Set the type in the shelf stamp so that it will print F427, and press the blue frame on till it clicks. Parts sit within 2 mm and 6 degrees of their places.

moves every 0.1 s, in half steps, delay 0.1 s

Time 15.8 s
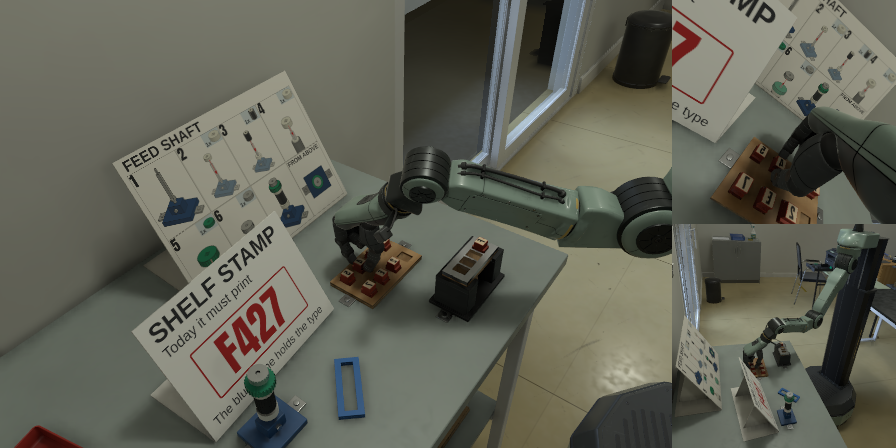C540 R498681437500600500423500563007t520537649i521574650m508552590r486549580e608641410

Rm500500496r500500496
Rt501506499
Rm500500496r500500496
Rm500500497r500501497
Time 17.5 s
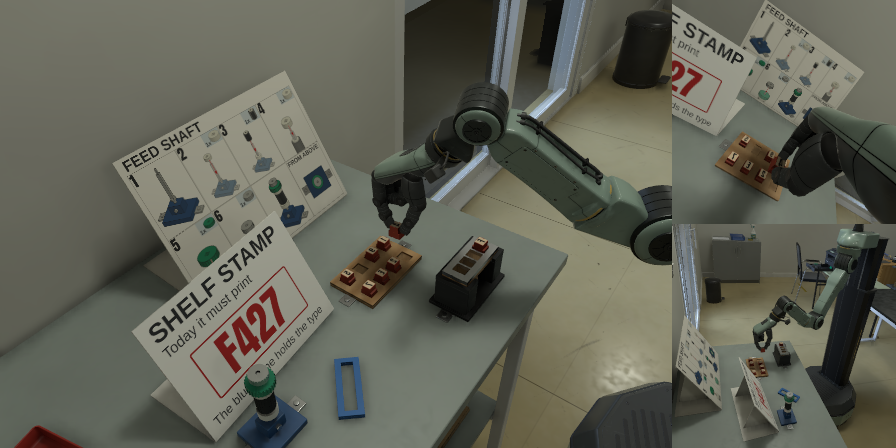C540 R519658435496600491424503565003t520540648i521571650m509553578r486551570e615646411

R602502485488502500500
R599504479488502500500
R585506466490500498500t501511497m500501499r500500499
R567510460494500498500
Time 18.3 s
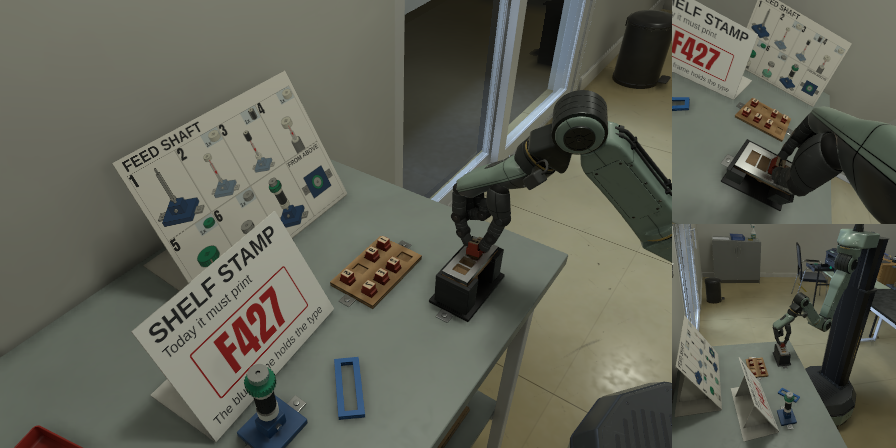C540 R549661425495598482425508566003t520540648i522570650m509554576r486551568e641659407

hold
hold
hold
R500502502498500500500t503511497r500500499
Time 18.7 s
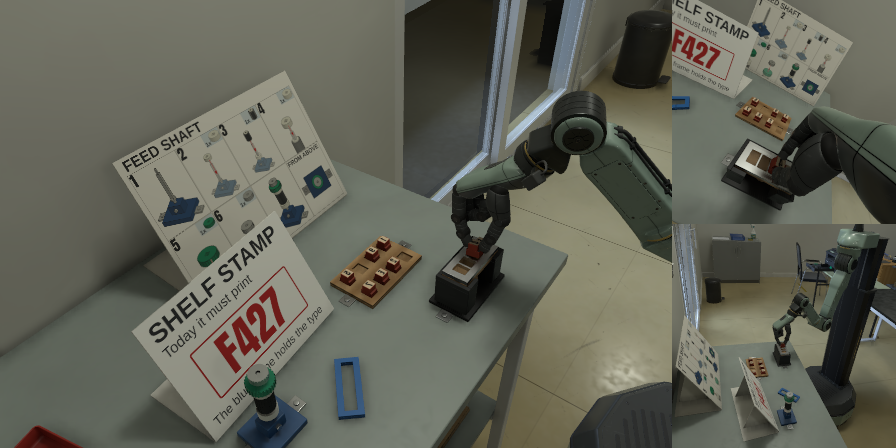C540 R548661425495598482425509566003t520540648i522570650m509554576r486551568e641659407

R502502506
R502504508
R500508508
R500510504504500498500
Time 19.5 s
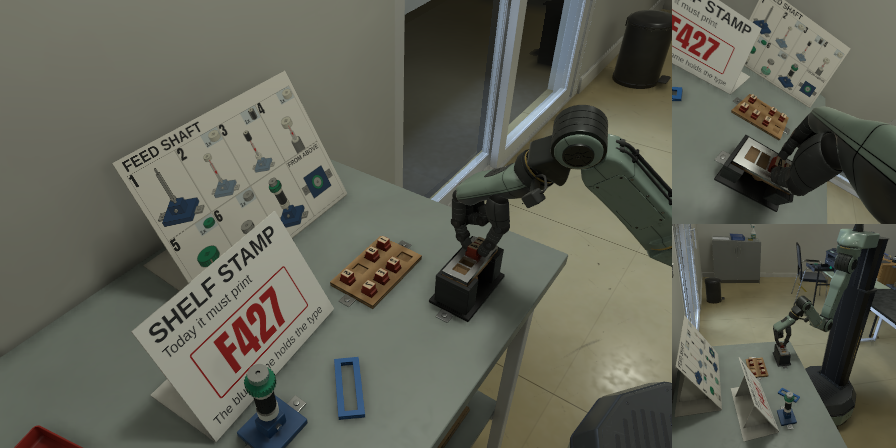C540 R549664426497600493425502566004t521540648i522571650m509554576r486551567e643660405

R500506494514498498500
Ri501490497
hold
Ri501489496
R500500500500500500500
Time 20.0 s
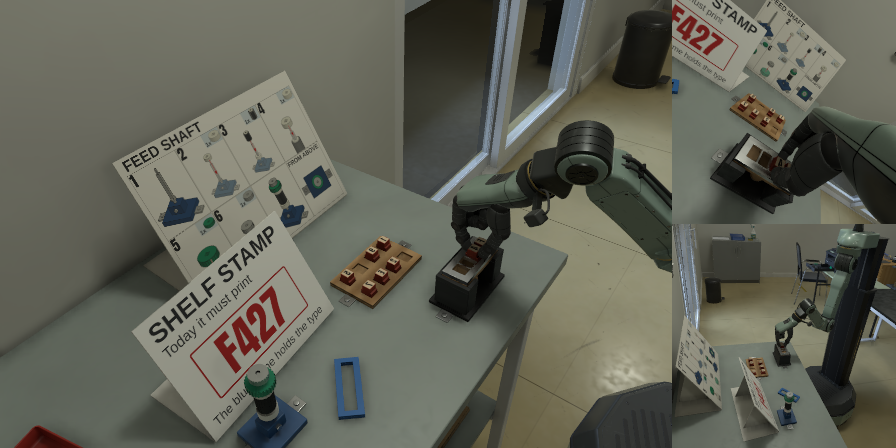C540 R548664425497600502425496566004t521539648i522571650m509554576r486551567e644660403

hold
hold
hold
R500502500t501509497i501491497
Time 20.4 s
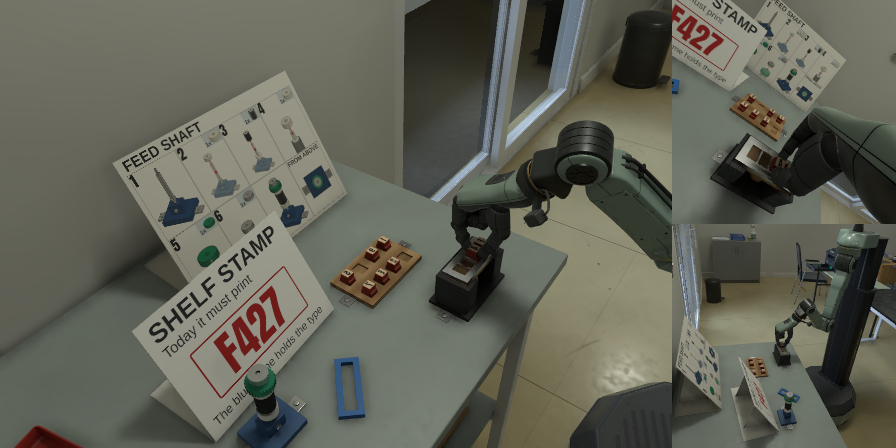C540 R548664425497600502424496565004t521539648i521571650m509554576r486551567e644660403

R500506500498500498500t501504499i501496499
Rt500499500i500501500
R500504500498498498500
R500504500498496498500t500499500
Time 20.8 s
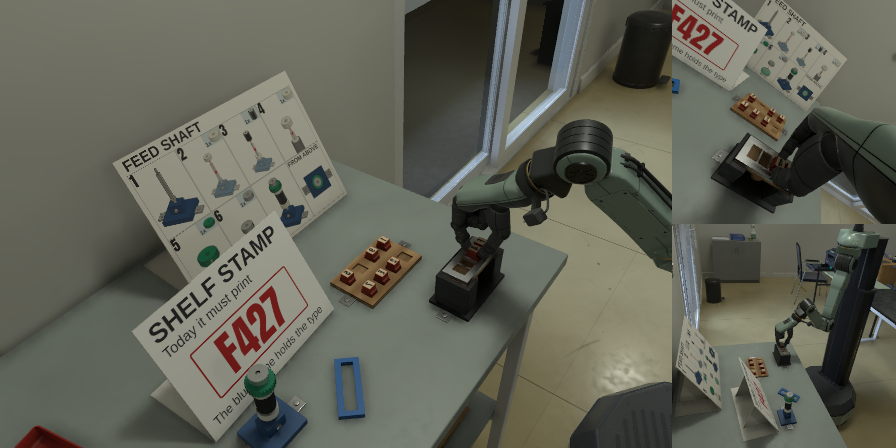C540 R548665425498600502424497565005t521539648i521572650m509554576r486551567e644660403

R500504500498498498500t500499500i500501500
R500504500498498496500t500497500i499502500
R500502500t500493500i499508500m500500502r500499502
R500490500t499492501i498511500m500498505r500499506
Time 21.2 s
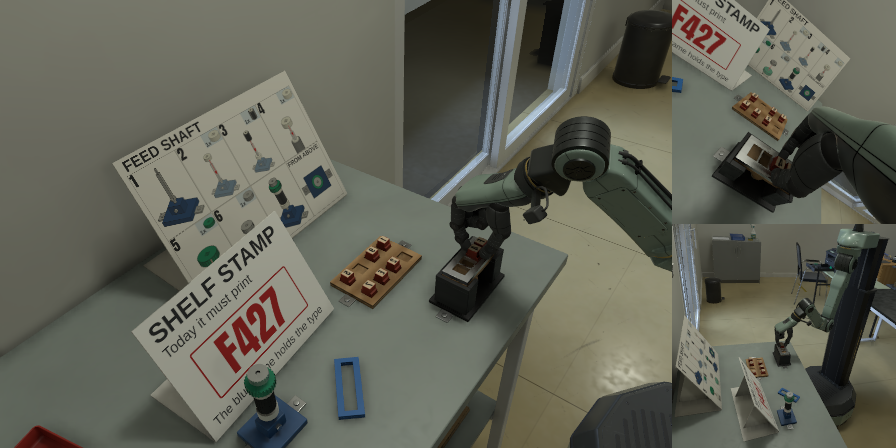C540 R549665425500600500423499564008t520537648i521573650m509554576r486551567e643660403

R496476502t499495500i498513500m499498509r500499506
R480470507i499505500m499499505r500499507
R460476513i500499500m500500503r500499506
R433486520m500500503r500499505
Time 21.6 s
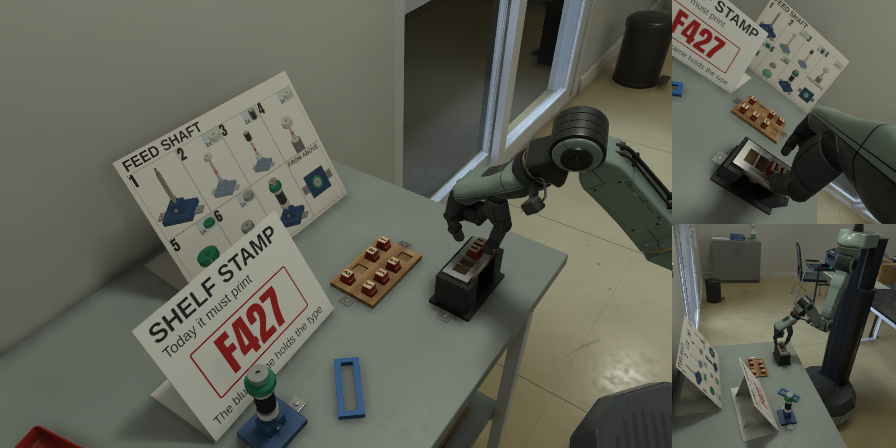C540 R547660426500600500423500564020t520530648i520585650m508552584r486550574e638658404

R415496528r500499503
R407504532r500499502
R409514530m500500503
R421534526
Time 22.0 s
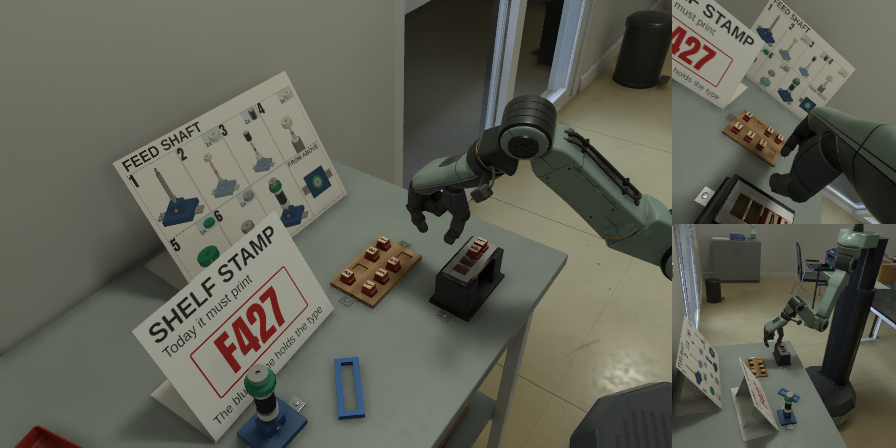C540 R529659431501600500423501564018t520530648i520583650m508552586r486548579e624652407

R435552520m500500503
R458562513
R480564507m500501501
R492550502
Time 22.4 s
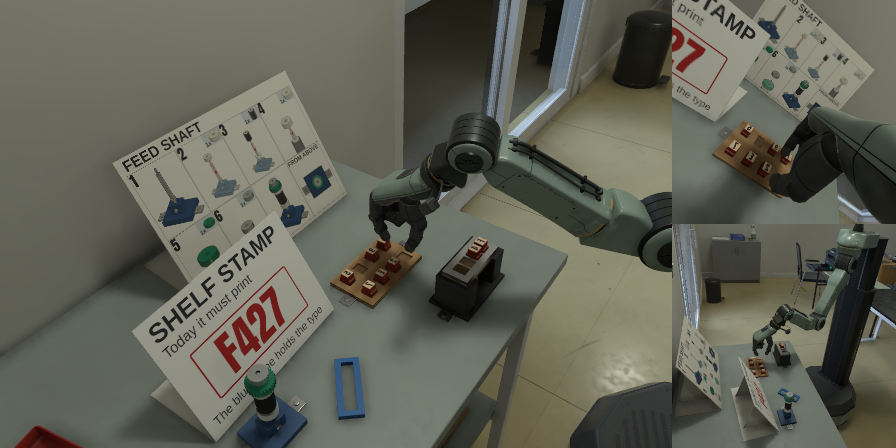C540 R515669436502600500423502564018t520530648i520583650m508552589r486548580e618648409

R498534500
R502518498500500502500
hold
hold
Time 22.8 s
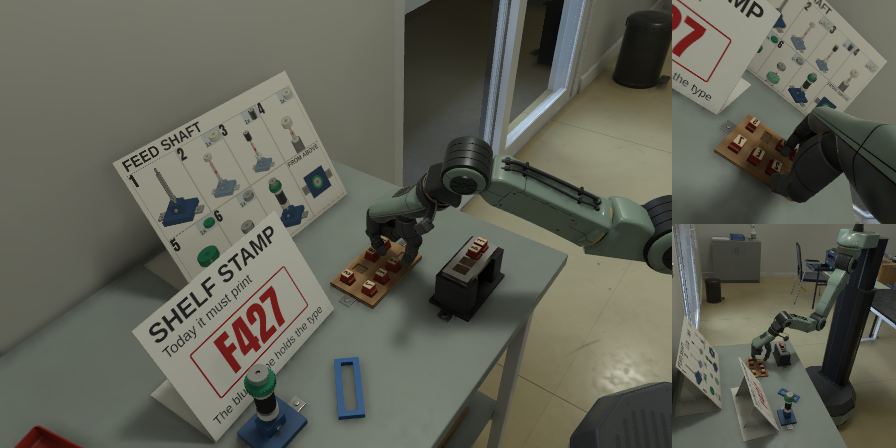C540 R514678436501600500423501564018t520530648i520583650m508553590r486548580e620649409

hold
hold
R498508502t500502500i500497500
R498516502t500505500i501494500
R500518500t500508500i501491500
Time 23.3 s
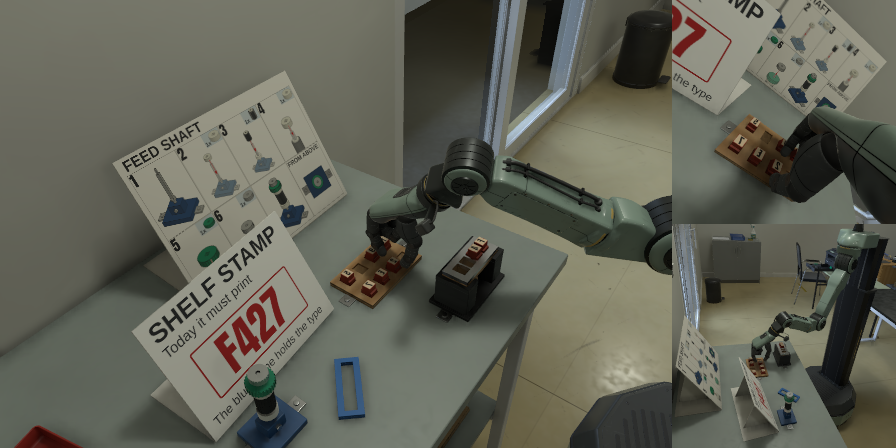C540 R514678436500600500423500564018t520530648i520583650m508553590r486548580e620649409

R500514500t500499500i500499500
R500508500t500504500i500495499m500500499r500500499
Rt500500501i500498500m499500500r500501500
Rt500503500i500497500r500500501
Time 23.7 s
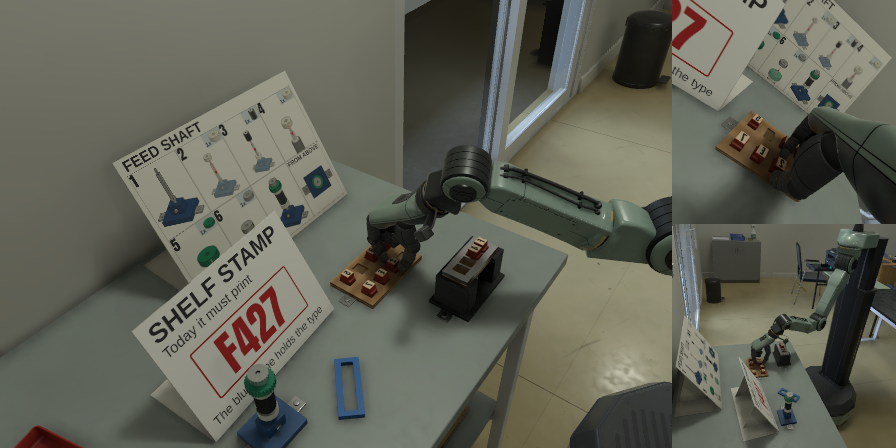C540 R514681436500600500423500564011t520534648i521576650m508553590r486548579e621650409

Rt500501500i500499500r500500501
Rt501505498i501496498m500500498r500500498
Rt500505499m501500496r500500496
Rt500506499i501494499
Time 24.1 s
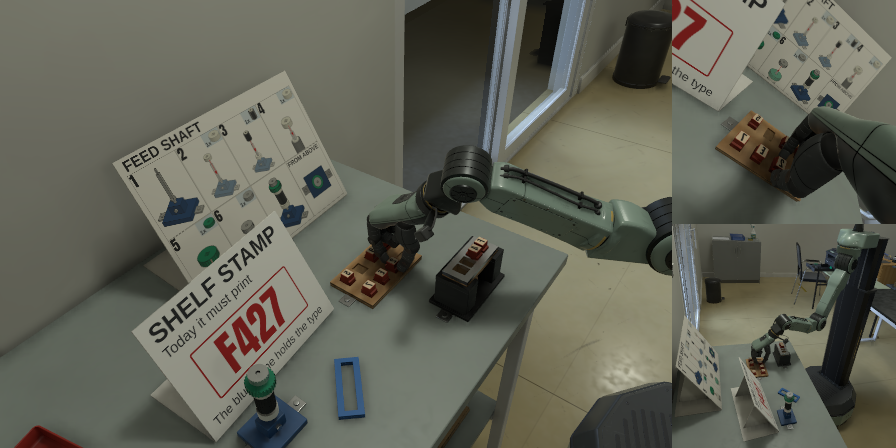C540 R514681436500600500423500564008t520536648i521574650m507553589r486548580e621650409

Rm500500496r500500497
Rm500500497r500501497
Rt500506499
R500500500m500500498
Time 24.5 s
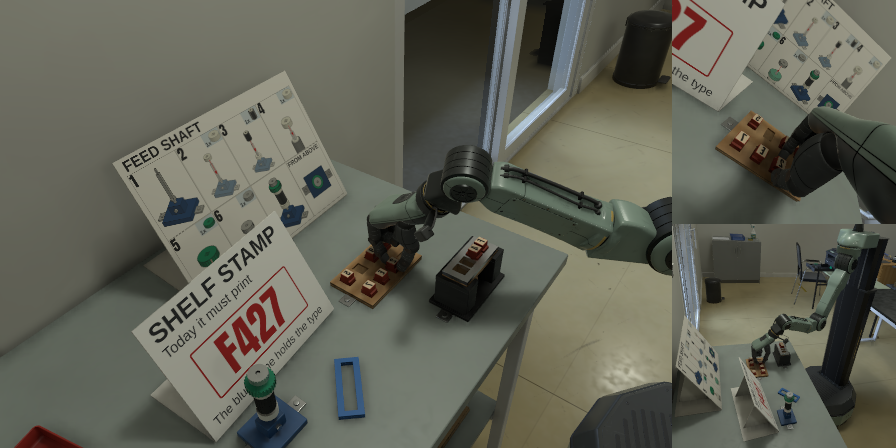C540 R514681436500600500423500564007t520537649i521573650m508553584r486549574e621650409

R500486500
R500470500t501507498i501494498
R502444500498500502500i501494499r500500499
R508420498494500502500t501507498i501493498m500500499
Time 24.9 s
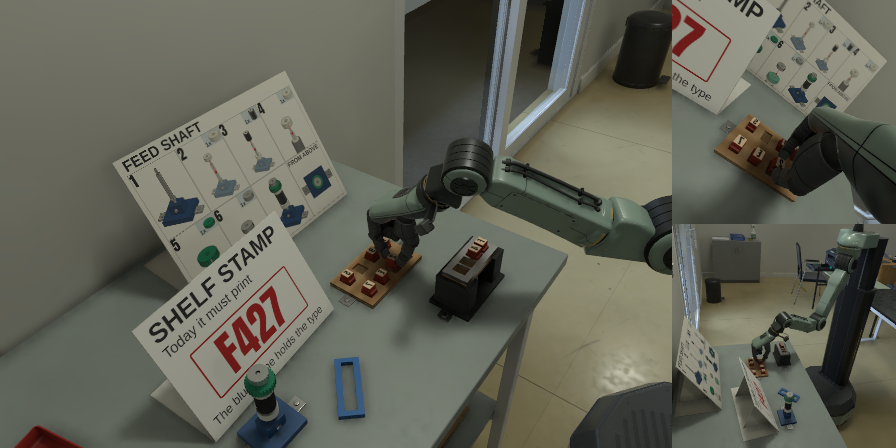C540 R514676436500600499423500564004t520539648i522572650m508553582r486549574e620649409

R522416495492500502500t501507498i501492498m500500498r500501498
R538426491490502502500t501508498i501491497m500500498r500501498
R560452484488502502500t501509498i501491497m500500497r500501497
R579476476486502500500t501510497i501490497
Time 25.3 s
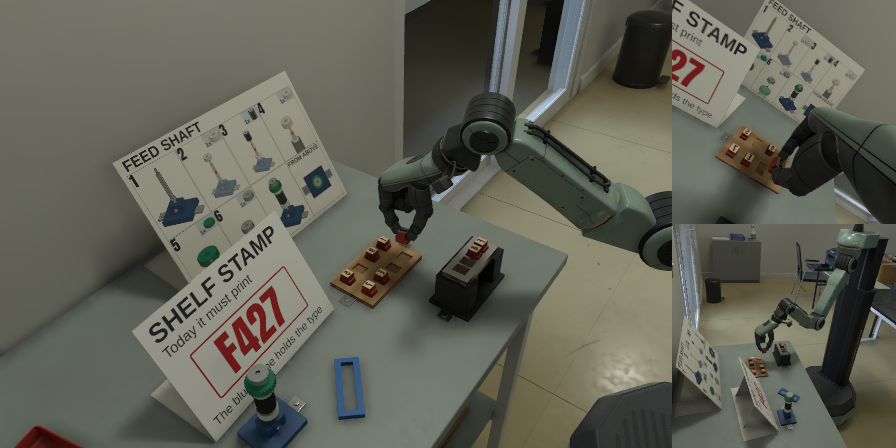C540 R520659434497600493424502564003t520540648i522571650m508553580r486550571e618648410

R587492468486502500500t501511497i501490497m500501497r500501498
R587500462488502502500
R575506460490502500500
R557510462492500500500t502511497i502490497m500500499r500500498
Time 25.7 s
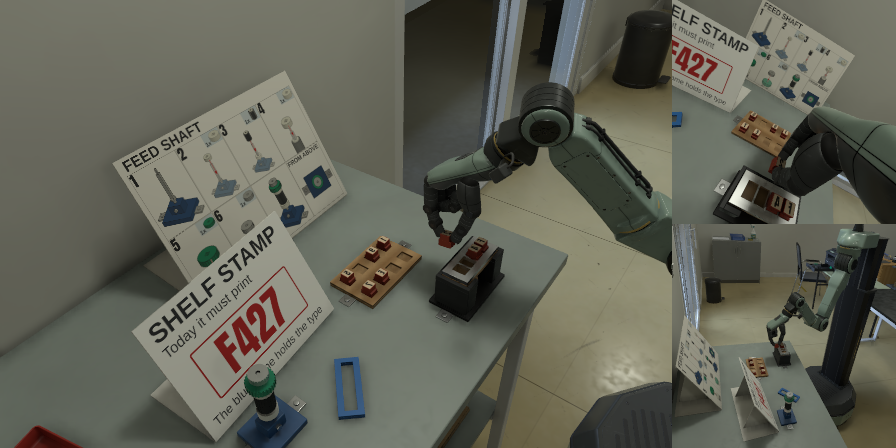C540 R539658426495599484425506565003t519540648i521570650m508554577r486551569e630655408

R535518473494500498500
R516522486
hold
hold
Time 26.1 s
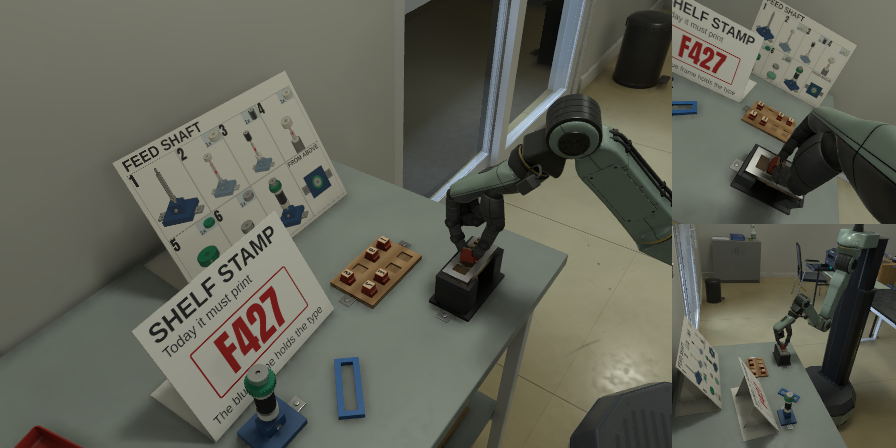C540 R545661421495598481425509565002t520541648i522570650m508554576r486551567e639658406

R500500500
hold
hold
R500502500
R500504502
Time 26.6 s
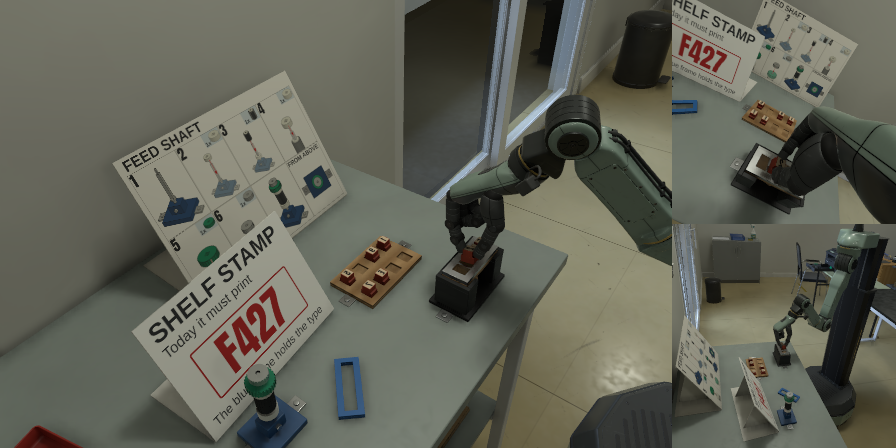C540 R545661421496598481425509565003t520540648i522571650m508554576r486551567e639658406

R498506504
R498508506
R500508504506500500500
R500508496516500498500
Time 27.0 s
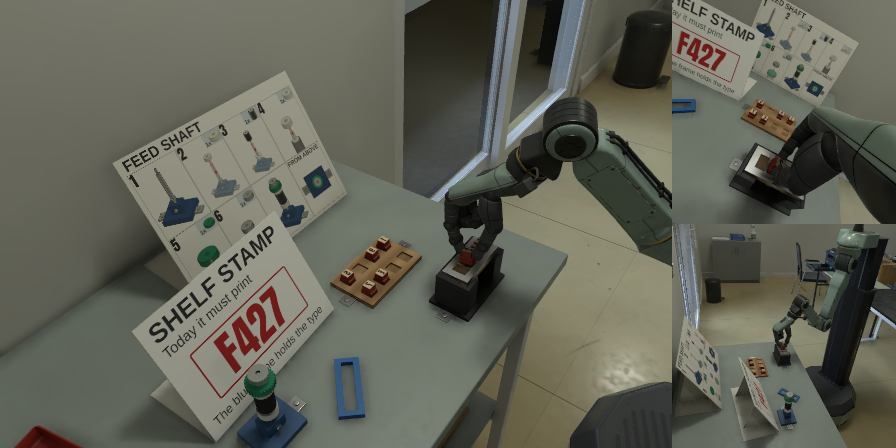C540 R545663422496598481425509565003t520540648i522571650m508554576r486551567e639658406

R500506488524500499500
R500508488524500499500
R500508490522500499500
R500506494514500498500
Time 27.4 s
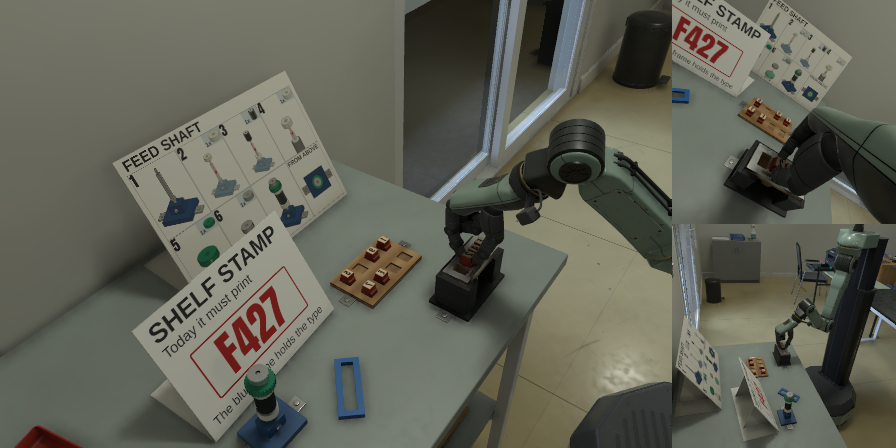C540 R545664421497600498425499566004t520540648i522571650m508554576r486551567e641659403

hold
hold
R500500500500500500500t502512497i501488496m500500499
hold
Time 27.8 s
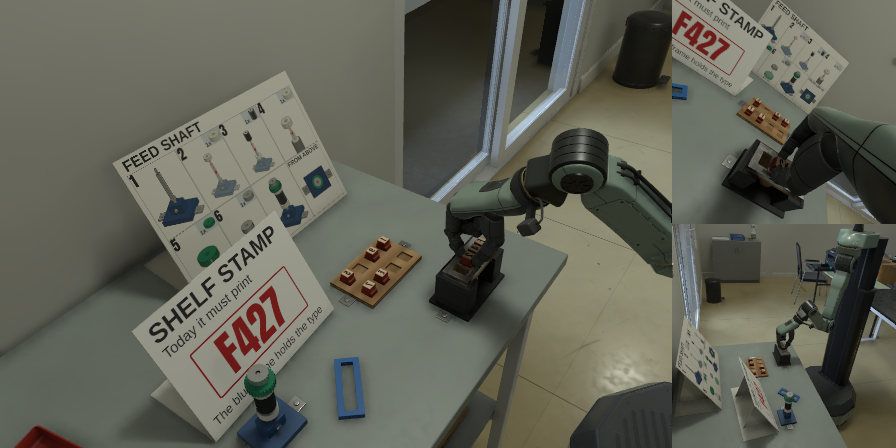C540 R545664420497600502425496566004t520540648i522571650m508554576r486551567e642659401

hold
hold
R500504500t502511497i502489497
R500506500498498498500t501505499i501495499
Rt500499500i500501500
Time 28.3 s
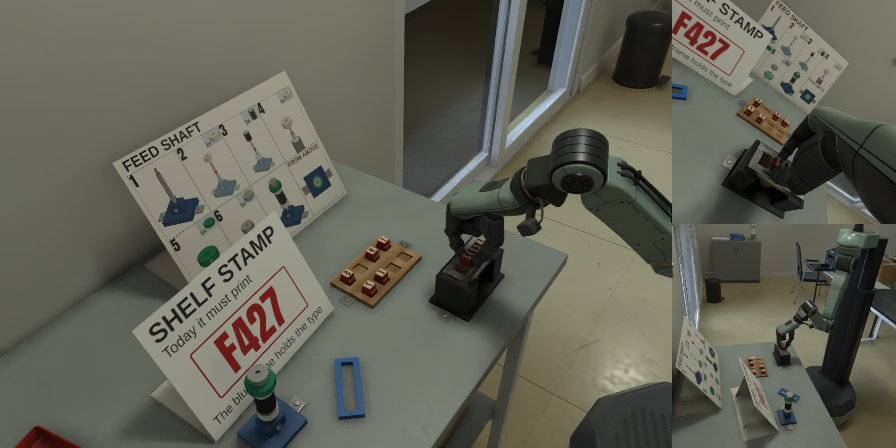C540 R545664420497600502425496566004t520540648i521571650m508554576r486551567e642659401

R500506500498498498500
R500506500498496498500t500499500
Rt500499500i500501500
R500504500498498498500t500497500i500502500
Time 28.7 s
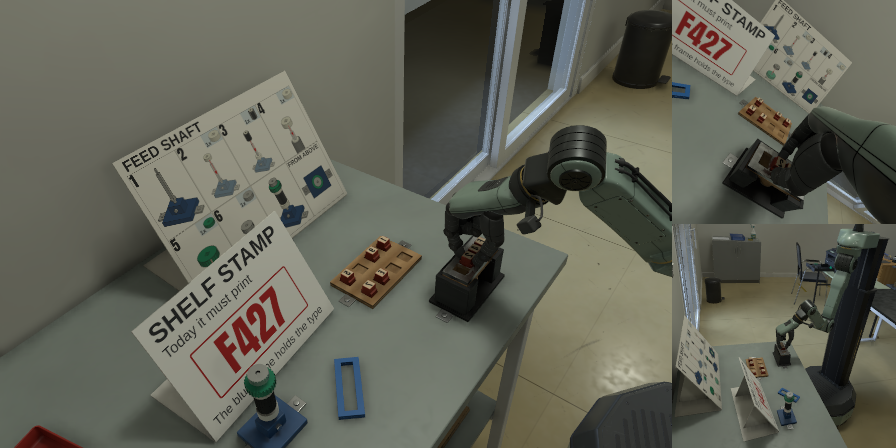C540 R545664420498600501423498564005t520539648i521573650m508554576r486551567e641659402

R500502500498498496500t500493500i499506500m500500502r500499502
R498488500t499489500i498510500r500498506
R494474500t499493500i498512500m500499508r500499506
R472470501t499497500i499505500m500499505r500499507
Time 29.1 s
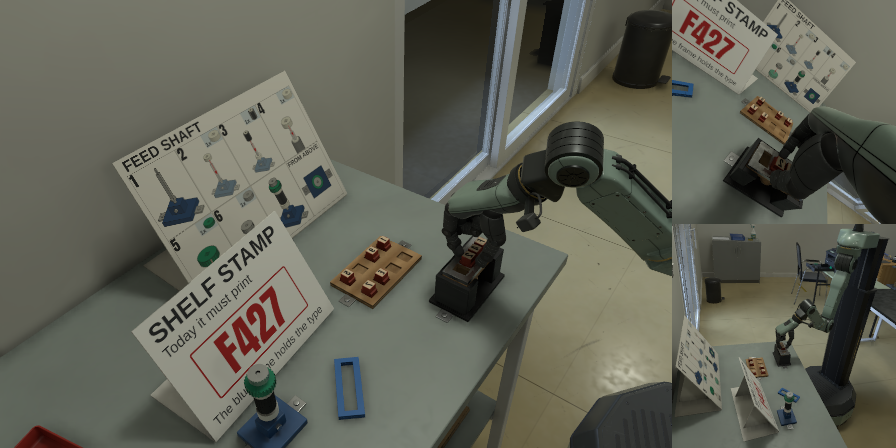C540 R545664420500600500423500563015t520532648i521578650m508554577r486550570e639659402

R446476503t500501500i500501500m500499508r500499506
R420488502i500498500m500500506r500499505
R402498501i500498500m500500506r500499503
R394502501r500500502
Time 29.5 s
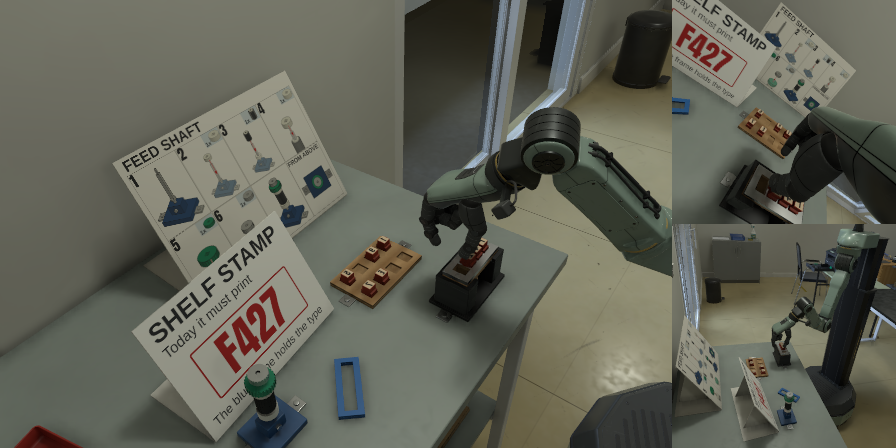C540 R534659421501600500423500563019t519530648i520584650m508552586r487549578e628654403

R396508501
R404528501
R414548500m500500501
R438562500
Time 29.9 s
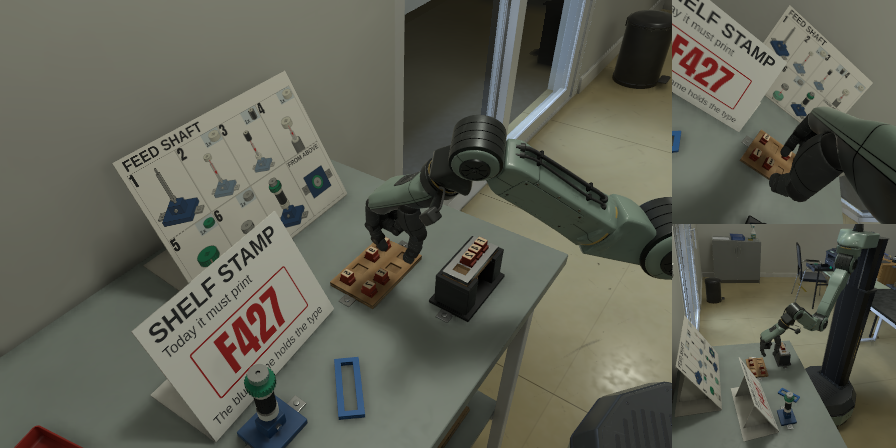C540 R514660421501600500423501563018t519530648i520583650m508552589r487548580e612645403

R466568499
R486556500
R496536500
R500518500
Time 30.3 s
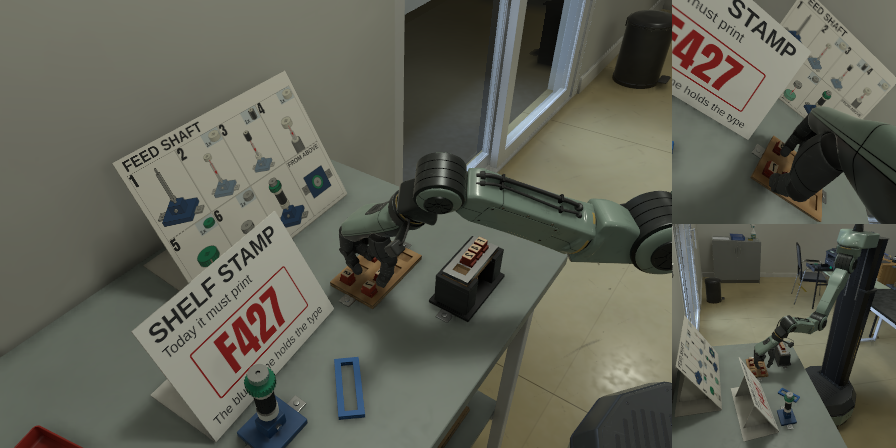C540 R502675421501600500423501563018t519530648i520583650m508552589r487549580e610642403

hold
hold
hold
hold
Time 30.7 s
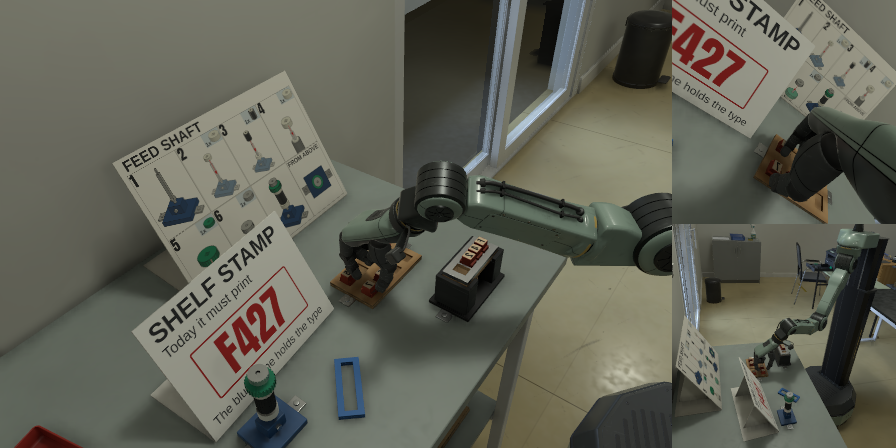C540 R502677421500600500423500563018t519530648i520583650m508552589r487549580e611643403

R502508500t500503500i500496500
R504516500t500506500i501493500
R502518500t500509500i501490500
R500514500t500504500i501495500
Rt500503500i501495500
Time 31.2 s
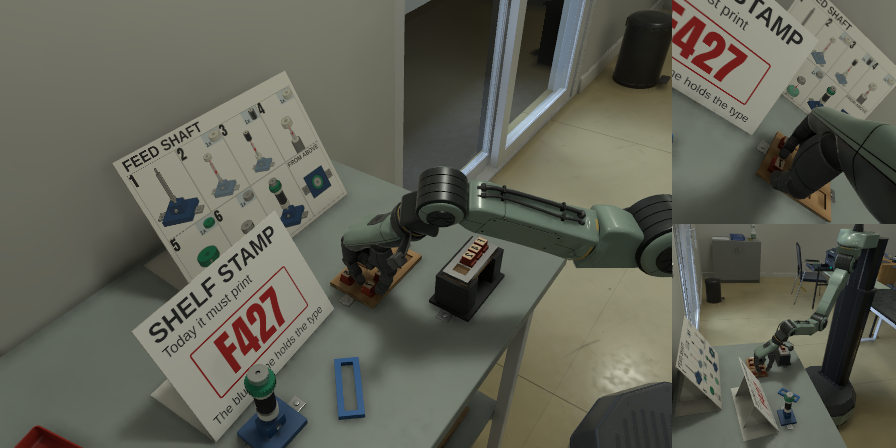C540 R502680421500600500423500563010t520536649i521576650m508552589r487549580e612644403

Rt500500499i500498500
Rt501505498i501493498m500500498r500500498
Rm500500496r500500496
Rt500506499
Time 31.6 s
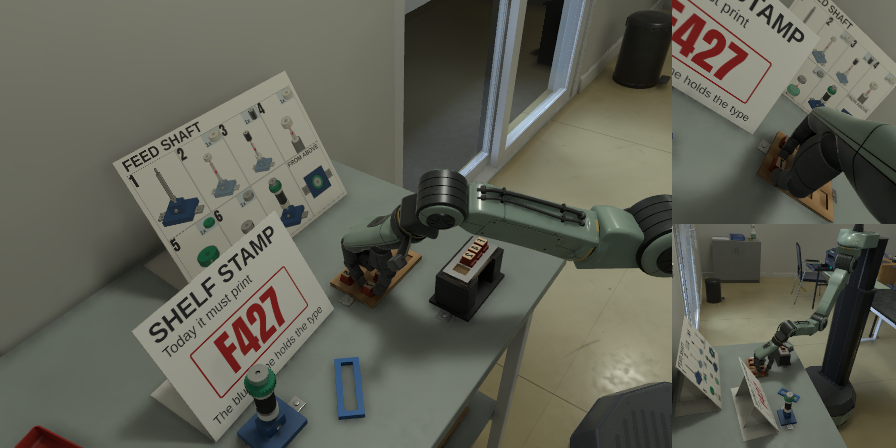C540 R502681421500600500423500563006t520538648i521573650m508552589r487549579e612644403

Rm500500496r500500497
Rm500500497r500501497
R500502500m500500497
hold
